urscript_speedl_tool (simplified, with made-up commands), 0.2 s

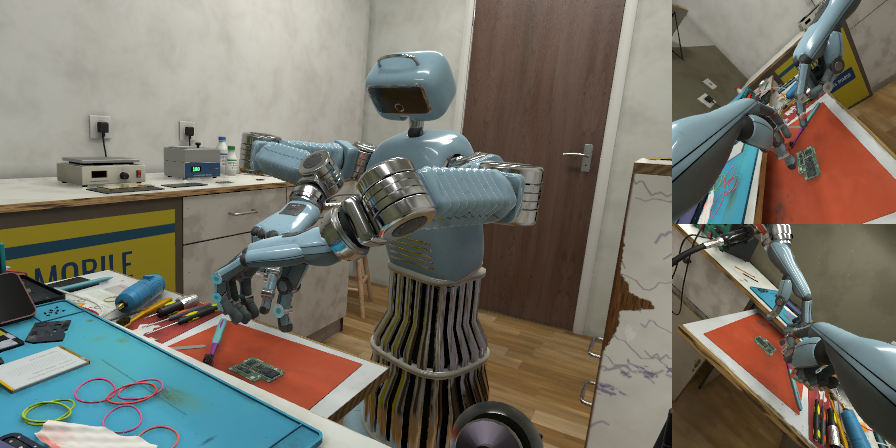R -73 251 723, -2 100 -5, -38 -5 -92, 0, tips 34 119 85, 32 166 127, 6 62 69, -10 58 63, -22 58 57. L -77 240 590, -5 100 2, 90 5 -44, 39, tips 16 -61 127, 25 -117 127, 6 -117 127, -11 -118 122, -28 -120 106. Camera 326, 1 19 98, 100 -6 0

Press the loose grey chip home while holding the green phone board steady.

halt
